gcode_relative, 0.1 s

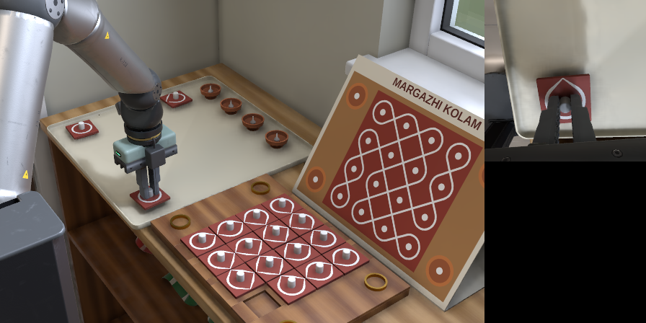R 332 -388 37, 0 0 -100, 5 -100 0, 12. Camera -678 102 851, 68 -48 -56, -58 -82 0

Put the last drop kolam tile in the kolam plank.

G91 G1 X-19.2 Y-0.7 Z13.3 A0.0 B0.0 C0.0 S0.0
